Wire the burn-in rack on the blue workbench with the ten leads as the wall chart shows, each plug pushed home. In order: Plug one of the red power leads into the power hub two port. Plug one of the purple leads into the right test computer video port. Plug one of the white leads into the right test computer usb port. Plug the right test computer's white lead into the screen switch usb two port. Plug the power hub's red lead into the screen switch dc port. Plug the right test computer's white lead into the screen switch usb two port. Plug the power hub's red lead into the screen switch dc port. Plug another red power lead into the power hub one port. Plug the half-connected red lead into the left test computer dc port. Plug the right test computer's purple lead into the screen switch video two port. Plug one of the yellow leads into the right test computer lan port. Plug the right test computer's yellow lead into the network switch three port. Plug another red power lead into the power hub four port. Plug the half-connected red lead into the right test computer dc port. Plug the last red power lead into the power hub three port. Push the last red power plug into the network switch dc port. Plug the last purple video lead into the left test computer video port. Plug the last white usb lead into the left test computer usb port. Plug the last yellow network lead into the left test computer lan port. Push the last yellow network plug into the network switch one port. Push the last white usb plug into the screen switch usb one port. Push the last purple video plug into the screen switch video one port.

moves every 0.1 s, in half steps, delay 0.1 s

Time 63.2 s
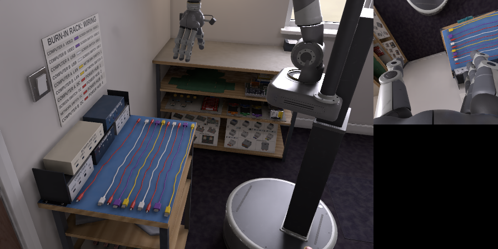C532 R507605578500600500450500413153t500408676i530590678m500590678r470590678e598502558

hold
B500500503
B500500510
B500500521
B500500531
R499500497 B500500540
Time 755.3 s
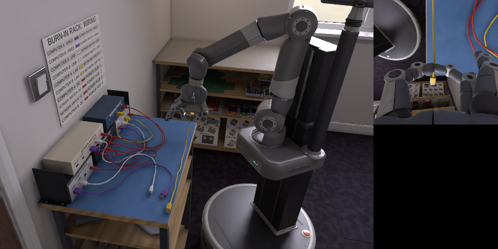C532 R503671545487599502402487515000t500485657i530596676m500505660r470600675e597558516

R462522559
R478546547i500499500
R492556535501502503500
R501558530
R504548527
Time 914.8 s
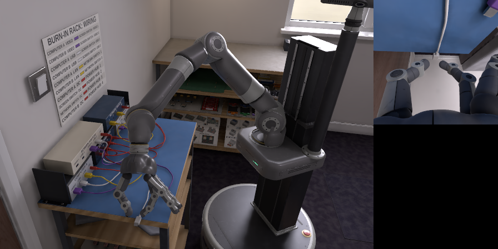C532 R467680412501581442599493492014t500476674i530622659m500513675r470622658e522585523

R500500500t500498502m500510503
Rr500504497
Rt500498501
Ri500501500
hold
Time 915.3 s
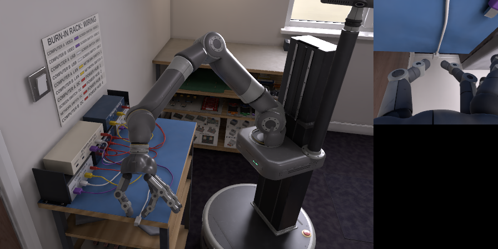C532 R467680412501581441599492492026t500474676i530625656m500523678r470625657e522586524

hold
R500514500499496497500
R501526498496494494500
R501530498496494494500
R503524499496494494500
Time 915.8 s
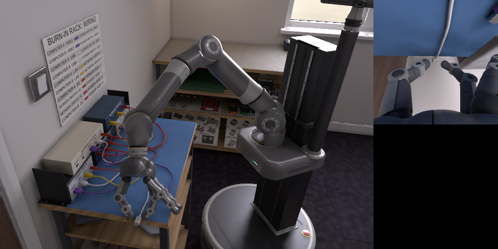C532 R467684411506580440599489495026t500474676i530625657m500523678r470625657e518590525

R501516498
R500508500
hold
hold
hold
Rt500504500m500496500
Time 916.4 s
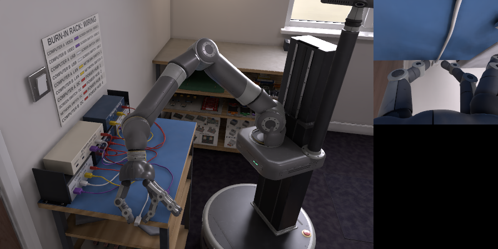C532 R467686411508579439599488497026t500474676i530624657m500523678r470625657e516592526

hold
Rt500505500m500496500
Rt500505500m500496500
Rt500506500m500496500
Rm500495500
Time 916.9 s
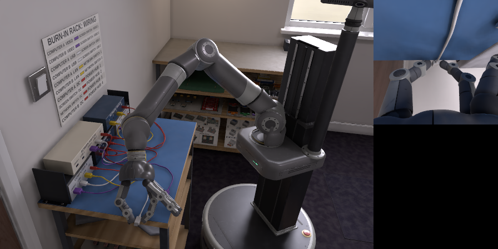C532 R467686411508579439599488497018t500477677i530624657m500518678r470625657e516592526

Rt500507499m500495500
Rt500507499m500495500
Rt500509497m500489496r500499501
Rt500522490i500497503m500469484r500494506
Rt500534481i500493506m500453468r500493506
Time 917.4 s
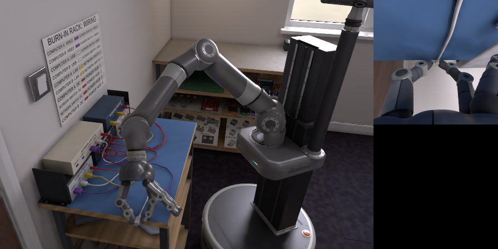C532 R467686411508579439599488497011t500480677i530624658m500514678r470623658e516592526

Rt500537478i500491507m500451464r500493506
Rt500538478i500492506m500450465r500492506
Ri500492506r500492506
Rt500537479i500492505r500492506
Ri500492505r500492505
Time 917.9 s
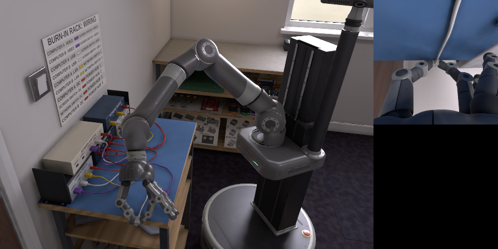C532 R467686410508579439599488497009t500482676i530611668m500513677r470611668e516593526

Ri500492505r500493505
Ri500517487r500515488
Ri500520485r500516488
Ri500519484r500510492
Rr500508493
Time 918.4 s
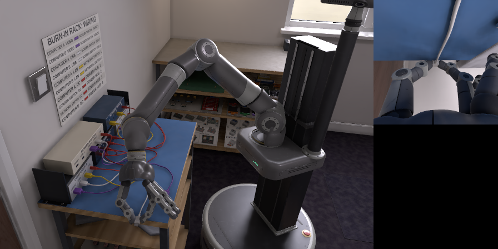C532 R467686410508579439599488497009t500482676i530626656m500513677r470619662e516593526

Ri500501498r500507493
Ri500503497
Ri500504496
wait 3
R503478505504500501500
R502452507506502502500
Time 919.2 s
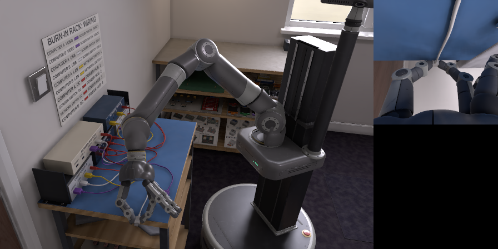C532 R467686411508579439599488497009t500482676i530624658m500513677r470621660e517591525

R499426510508504503500
R494418513509508503500
R483426526506528502500
R472440541501548503500
R463454553499556502500
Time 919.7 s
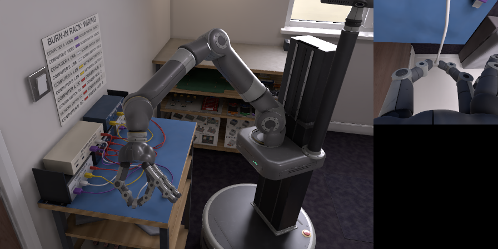C532 R464667416496582443598491481009t500482676i530624658m500514677r470621660e532577525

R461464553499558502500
R460472550497558501500
R461474548497558501500
R461480548499558502500
R464486545499556502500
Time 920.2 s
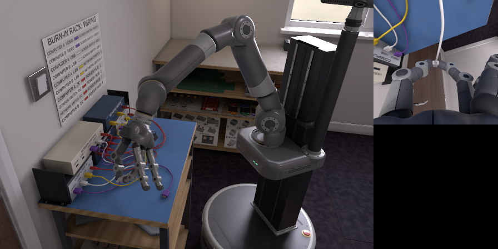C532 R453658430466581452572490432009t500482676i530624658m500514677r470621660e550566519

R464492545501554503500
R464496545501554503500
R465498541501552503500
R463500541501552503500
R463502542501552503500
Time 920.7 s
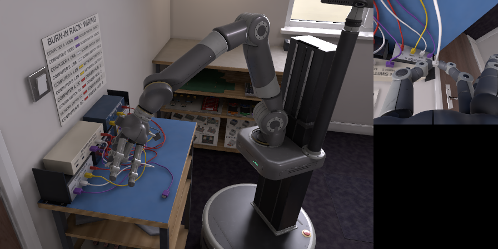C532 R441656444444580478525490404009t500482676i530624658m500514677r470621660e557564509

R461506540501550504500
R456514532504538508500
R449524521508522509500
R453528514508512507500
R464522507506504506500
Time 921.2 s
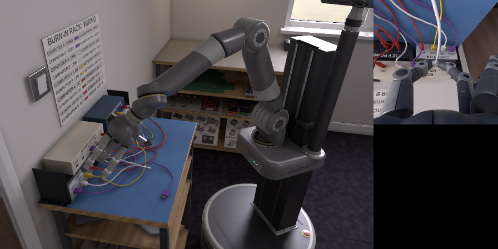C532 R430660452437577497496492400009t500482676i530624658m500514677r470621660e551568500

R480512502
hold
hold
hold
hold
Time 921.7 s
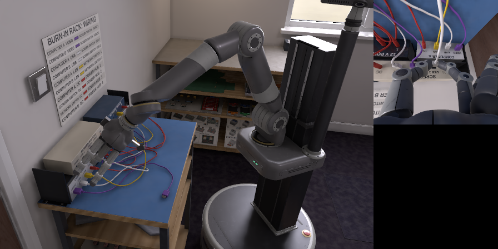C532 R426662453435576499495494400009t500482676i530624658m500514677r470621660e550569499

R490502499501502504500
R481504500502502507500
R479504499
R482500503501502503500
R484498503
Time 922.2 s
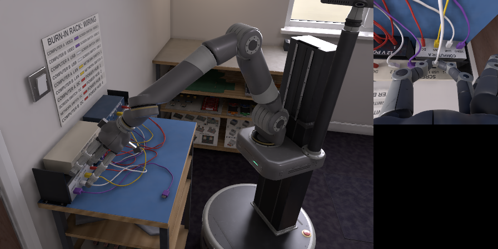C532 R421662453432574501494495400009t500482676i530624658m500514677r470621660e547571496

R487500500
R493500502
hold
hold
R502500501
R509500499
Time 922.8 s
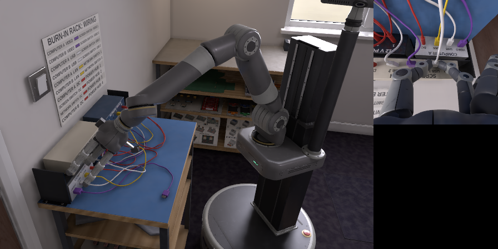C532 R421662453432574501494495400009t500482676i530624658m500514677r470621660e547571496

R515500499
R516500497
hold
hold
hold
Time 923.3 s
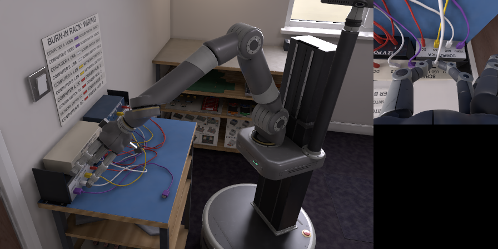C532 R423662453432574501494495400009t500482676i530624658m500514677r470621660e549570496

hold
R502500501
hold
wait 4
R494498500
R489498501
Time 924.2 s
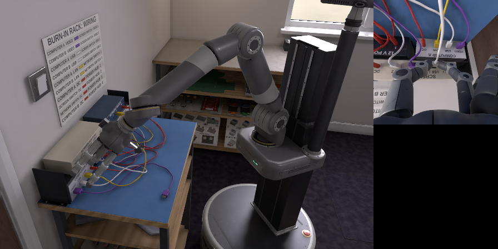C532 R423662453432574501494495400009t500482676i530624658m500514677r470621660e548570496

R487500502
R489500501
R491500501
R491500501
R493500502
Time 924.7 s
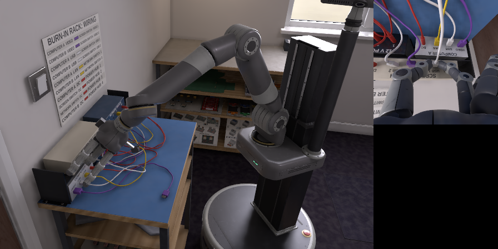C532 R421662453433574501494495400009t500482676i530624658m500514677r470621660e547571496

hold
hold
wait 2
R487500502
R480502504
R473504504
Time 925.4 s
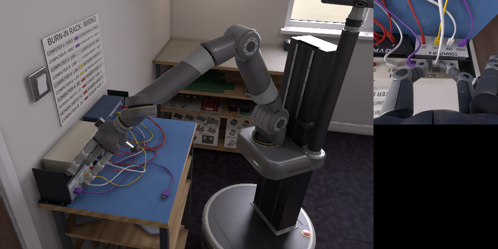C532 R420662453433574501494495400009t500482676i530624658m500514677r470621660e546572496

R471504505
hold
R473504504i500503497r500507494
hold
Rr500505495
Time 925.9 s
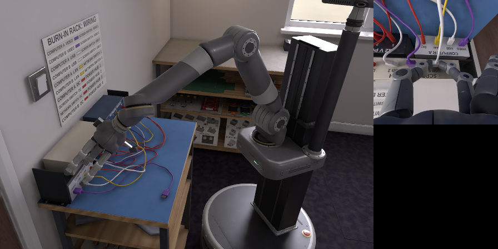C532 R419662454433574502492495400009t500482675i530624658m500514677r470624658e545572496

R475504504r500502498
R482504503
R491502501r500503497
R500500500
R504500499
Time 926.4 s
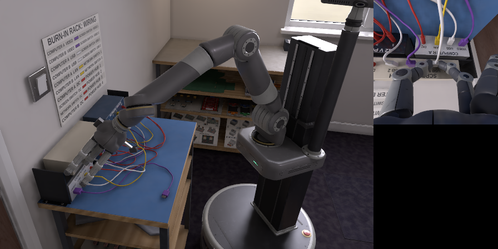C532 R419662454433574501493495400009t500482675i530624658m500514677r470623658e546572496

R506500500
hold
hold
Rt500520491i500502499m500471486r500502499
Rt500501500i500501500m500499500r500501500
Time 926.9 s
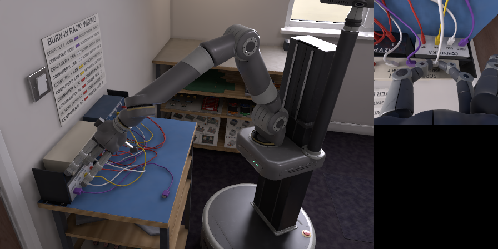C532 R420662454432574501494495400009t500482675i530624658m500514677r470624658e546571496

Rt500499500m500501500
Rt500498500m500502500
Rt500497499i500499501m500502499r500499501
Rt500498499
hold
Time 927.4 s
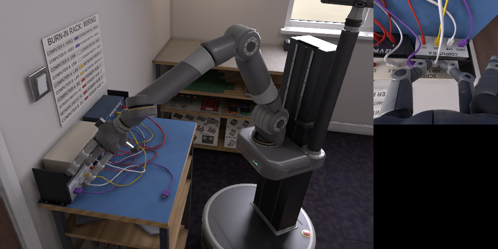C532 R420662453432574501494495400017t500478675i530624658m500518677r470624658e547571496

Rm500501500
R504492499m500502500
R516478497i500501499m500502501r500501499
R534466494t500500501
R549460493
R560458490500502494500
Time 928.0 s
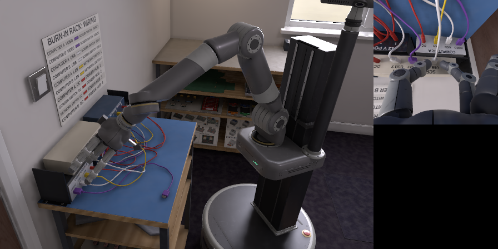C532 R426657452432574501494495400019t500478676i530624658m500520678r470623658e553567498

R569460489502506482500
R564470490503508472500
R552486490503510465500
R534498492501510466500
R523502495500508475500
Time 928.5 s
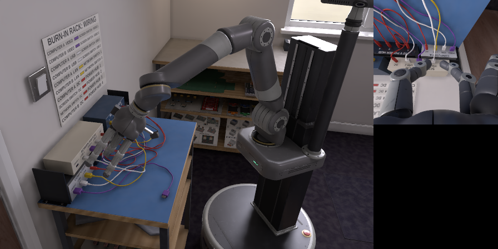C532 R442649450449586505487498401019t500478676i530623658m500520678r470623658e556566500

R516500497501506484500
hold
hold
hold
hold
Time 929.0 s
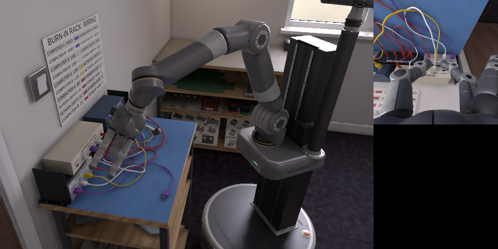C532 R445650449458590507484500401019t500478676i530623658m500520678r470623658e554567499

R489500503497498509500t500501500m500499500
R479500508493496521500
R468500513492494531500r500502498
R462502513490494537500
R456514511491494533500
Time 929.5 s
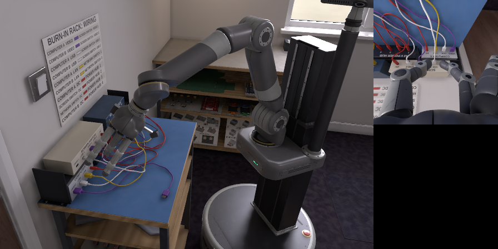C532 R438650451440580501488492401018t500479676i530623658m500519678r470623659e559565502

R454524510494496525500
R460532508497498516500
R466532506499498508500
R473532504501498504500
R478530503499500504500
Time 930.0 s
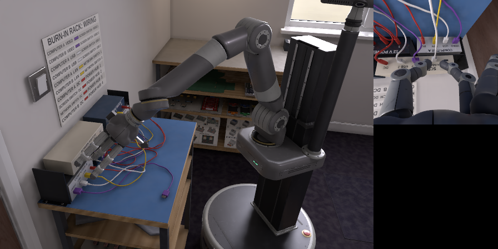C532 R427658453430572497491488401018t500479676i530623658m500519678r470623659e554567499

R487526502
R493520502
R497512501
hold
hold
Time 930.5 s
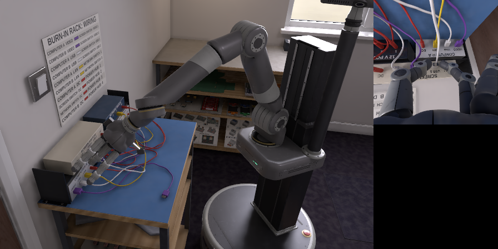C532 R425662453429571497491487401018t500479676i530623658m500519678r470623659e552568497

hold
Rt500505500m500495500r500502498
hold
Rt500506500m500495500
Rt500506500m500495500
Rt500505500m500495500
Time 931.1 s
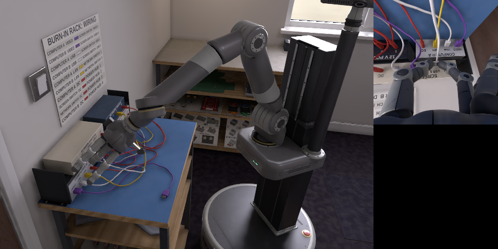C532 R425662453429571497491487401004t500485676i530623658m500513678r470622659e552568497

Rt500506500m500495500
Rt500506500m500499500
Rt500514494i500499500m500479490r500501499
Rt500527485i500496503m500459475r500498502
Rt500536475i500493506m500446459r500494505
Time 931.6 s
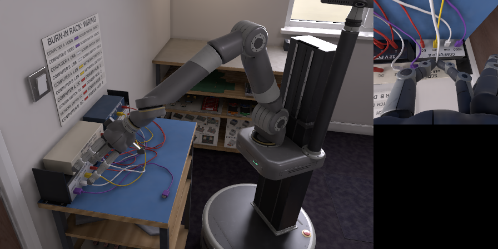C532 R425662453429571497491487401000t500489676i530619662m500511678r470621661e552568497

R496500501t500533479i500494505m500451465r500492506
R491500503t500527484i500496503m500458471r500493505
R484502503t500524486i500497502m500461474r500496503
R480504504m500461474
R475506504t500521489i500499501m500466479
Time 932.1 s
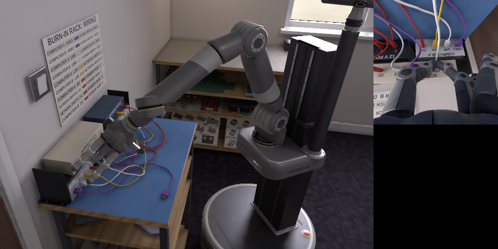C532 R425662453430571497491487401000t500493674i530611668m500507677r470610669e551569497

R471506505t500518491i500498501m500470483r500503498
R470506507t500515493i500499500m500475487r500503497
R470506509t500511495i500502499m500480491r500504497
Rt500508497i500500499m500486494r500505496
Rt500505498i500500499m500491497r500507495
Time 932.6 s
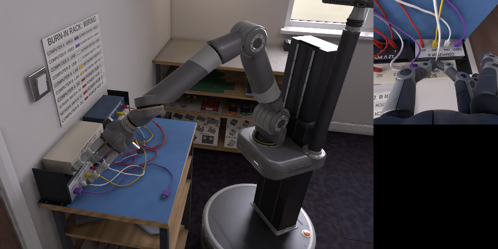C532 R425662453430571496492487401000t500491674i530611668m500506676r470611668e551569497

Rt500503499i500502498m500496499r500507494
R479504508i500506496r500507494
R492502504t500503500
R501500503i500504497r500506495
R502498501
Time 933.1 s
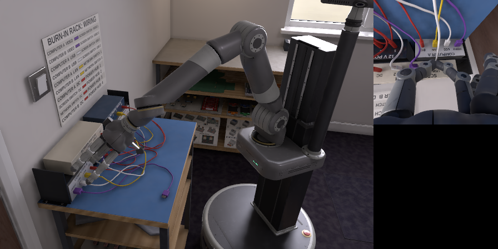C532 R425662453430571497491487401000t500491675i530615664m500507676r470614666e552568497

R498500499
Ri500501499
Rr500505496
Rt500503499i500501499m500496499r500503497
Rt500498499i500503498m500501500r500505496
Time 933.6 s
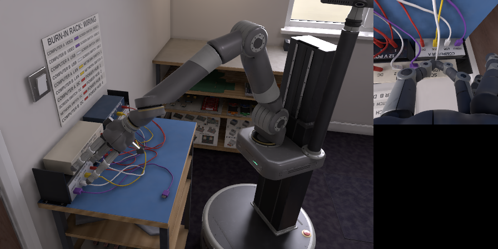C532 R425662453429571497491487401000t500491676i530617663m500506676r470618663e552568497

Rt500492500i500506496m500508501r500505496
Rt500490500i500506495m500511501r500505496
Rt500491501i500504496m500511502r500505496
Rm500506501r500504496
Ri500503497
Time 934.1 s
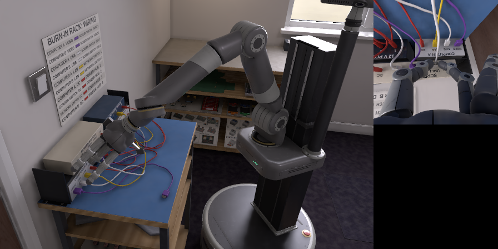C532 R425662453429571497491487401013t500481676i530620661m500517678r470622660e552568497

Ri500503497r500504496
R504494499i500503497r500503497
R515482499
R531468496i500506495
R547458492r500503497
R558454492502500494500i500505496
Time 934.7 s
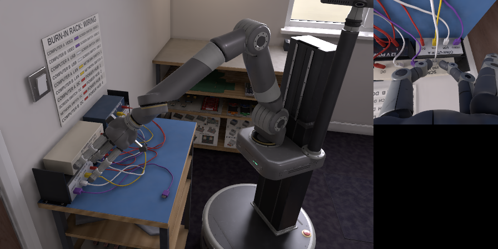C532 R430657452429571497491487401015t500480676i530620661m500518678r470620661e558565499

R560462490506502481500i500503497
R552474490508506469500r500503497
R535488490511506461500
R521498494509506461500m500499500r500503497
R512504496506504470500r500507494
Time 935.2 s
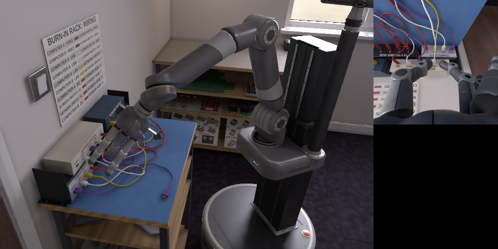C532 R443649450447585504486496401015t500480676i530625657m500518678r470618663e558565500

R508502496504504480500r500507494
R505500497501502490500r500507493
Rr500503497
hold
hold
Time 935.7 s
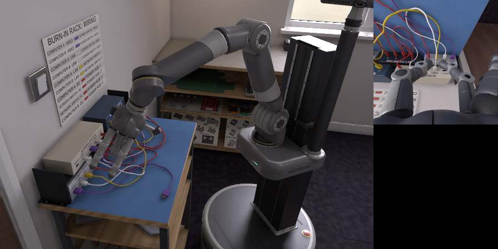C532 R445650450458591506484500401014t500480676i530625657m500517678r470625657e555567499

Rt500498501m500502501
Rt500484506m500517505
Rt500458507m500542506
Rt500438501m500561501
Rt500442495m500555495
Rm500534493
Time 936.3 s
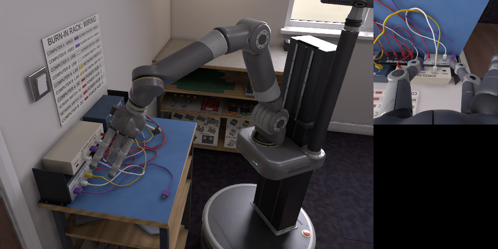C532 R445650450458591506484500401109t500435683i530625657m500567684r470625656e555567499

Rt500481494
Rm500505498
hold
R502502501500498500500t500505499m500494500
R507504498499492497500t500511499m500488500
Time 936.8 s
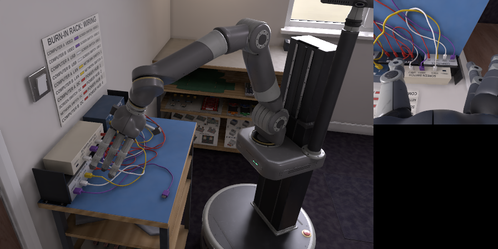C532 R445650450458591506484500401153t500408677i530625657m500590678r470625656e555567499

R515506494499484496500m500489500
R520506492498478493500t500509499m500490499
R524508491498472493500t500507499m500489499
R527512488499468491500t500507500m500489500
R530512485497464489500t500507500m500488500
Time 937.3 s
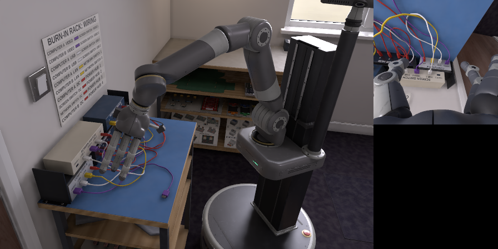C532 R451652448462593498504499400124t500423676i530625657m500570678r470625656e557565503

R532514485497464489500t500507500m500487500
R532514487499464489500t500508500m500488500
R532514485502462488500t500508499m500488500
R532514485502462488500t500509500m500488498
R530514485502464488500t500509500m500488493
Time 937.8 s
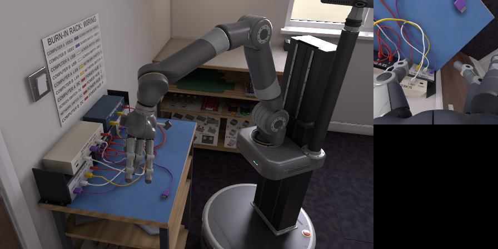C532 R460656443475596487539497408095t500434676i530625657m500552678r470625656e556565506

R533516484502464488500t500510500m500488488
R531518483502464488500t500510500m500487485
R530518485503464491500t500510500m500489489
R531518483505462491500t500509498m500490494
R532518485506462489500t500511491m500492498
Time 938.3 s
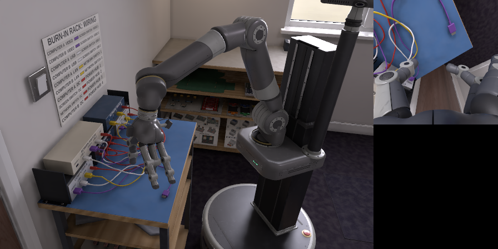C532 R469661438490598483569494428062t500447676i530625657m500532661r470625656e552566506

R530518485508464490500t500512487
R531518483507464492500t500512484
R533520482507464492500t500511489
R531520483509464492500t500509494
R532520481509462492500t500507498
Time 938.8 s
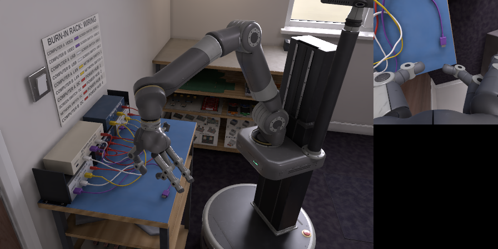C532 R478666434504599489589492456036t500466658i530625657m500525660r470625656e547569503

R532522481508464494500t500506500
R528524484508468496500t500500502
R523528489508476496500t500503501
R513534494505486497500
R504534499
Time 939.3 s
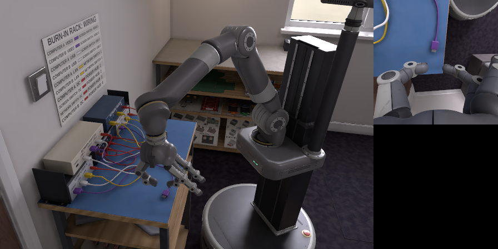C532 R486673430510599498598490483030t500472658i530625657m500525660r470625656e543573499

R499524502
R500514500
R500508500
hold
hold
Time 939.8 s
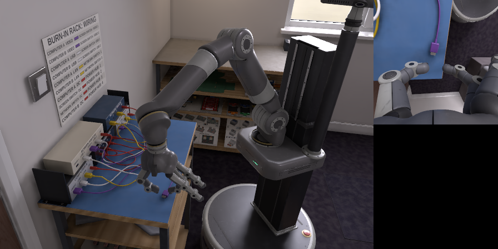C532 R486678430510599499598490484029t500473658i530625657m500525660r470625656e541573498

hold
hold
R503514518500508500500
R506526534500516500500
R506532540498518499500
R505536535498516499500
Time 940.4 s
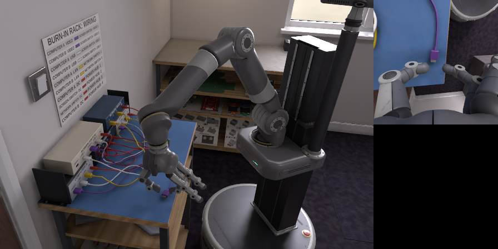C532 R487683436510599497596489475029t500473658i530625657m500525660r470625656e543572501

R503536522500510500500
R502530507
R500518500
hold
Rt500499501
